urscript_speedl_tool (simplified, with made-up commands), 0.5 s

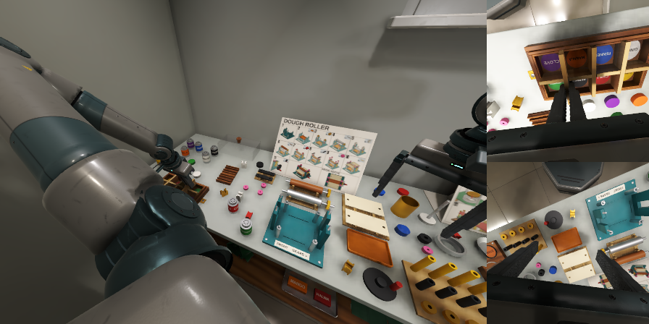R 408 341 240, 0 100 0, -58 0 81, 128. L -250 553 527, 11 96 24, -91 0 42, 7. Base. Head 55 38. Camera 607, 0 62 78, 100 0 0

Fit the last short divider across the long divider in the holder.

right: speedl(in_tool([0.000, 0.000, 0.000, 0.00, 0.00, 0.00]), a=5)
right: rq_move(0)
left: speedl(in_tool([0.006, 0.001, 0.023, 0.00, 0.00, 0.00]), a=5)
left: rq_move(255)
set_base([0.000, 0.000, 0.000])
set_head([0.00, 0.00])
